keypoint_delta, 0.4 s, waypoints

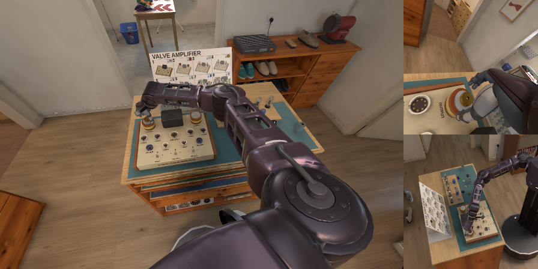R -253 503 479, -3 100 -2, -76 -1 65, 58, tips 12 3 105, 20 75 106, 6 74 106, -9 35 50, -18 33 45. Base. Head -35 53. Camera 614, 0 80 61, 100 0 0

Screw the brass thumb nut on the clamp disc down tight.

R483502509510499502504500508t501498500i500503500m500503500r500498506l500499505 B500500500
